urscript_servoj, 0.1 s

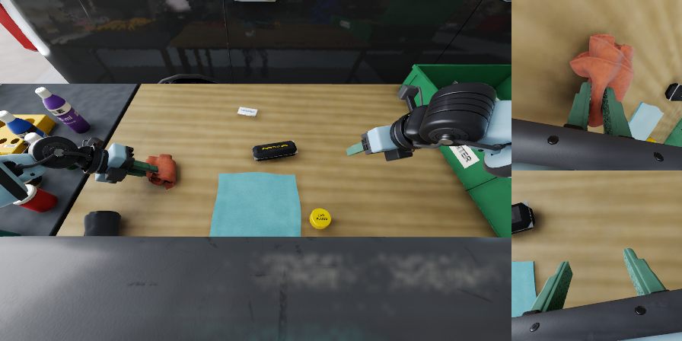R joints 114 69 -97 129 -114 70 54, 468 -287 140, 42 7 -91, 18 -98 1, 65. L joints 78 76 -77 107 -76 43 39, 463 326 36, 27 -55 -79, 30 -73 61, 16. Torso joints 441. Base. Head 0 58. Camera 164 0 518, 53 0 -85, 0 -100 0
servoj([1.9855, 1.1964, -1.6901, 2.2435, -1.9884, 1.2232, 0.9492]) # right
rq_move(103) # right
servoj([1.3583, 1.3292, -1.3431, 1.8613, -1.3184, 0.7536, 0.6775]) # left
rq_move(218) # left
set_torso([0.441])
set_base([0.000, 0.000, 0.0000])
set_head([0.0019, 1.0100])

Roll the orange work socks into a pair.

servoj([1.4232, 1.2980, -1.3608, 1.8901, -1.5012, 0.8809, 0.8612]) # left
rq_move(193) # left
